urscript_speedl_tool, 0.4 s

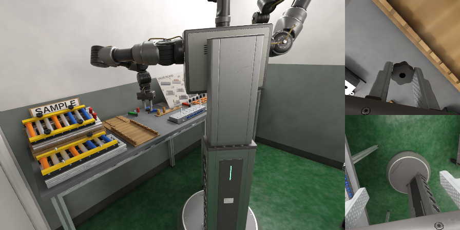R 512 102 1121, 0 100 0, 78 0 -62, 110. L -191 386 1085, 1 100 1, -97 0 24, 31. Base. Camera 525, -3 38 93, 100 7 0

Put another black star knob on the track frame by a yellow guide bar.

speedl(in_tool([0.000, 0.000, 0.000, 0.00, 0.00, 0.00]), a=5) # right
rq_move(0) # right
speedl(in_tool([0.229, 0.157, 0.001, 0.00, 0.00, -1.24]), a=5) # left
rq_move(255) # left
set_base([0.000, 0.000, 0.000])
